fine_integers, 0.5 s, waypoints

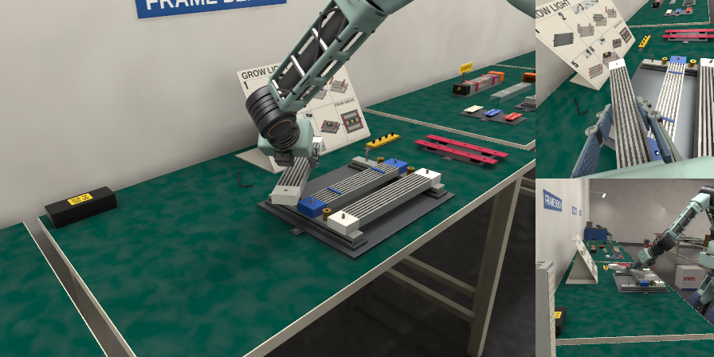R 630 119 922, 45 -63 -63, -81 -58 1, 49. Base. Camera -24 723 1302, 71 -56 -43, -63 -77 -5
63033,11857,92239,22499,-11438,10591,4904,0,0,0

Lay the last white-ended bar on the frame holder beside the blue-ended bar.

64729,1813,91186,17434,-16415,8140,3844,15,-7,0
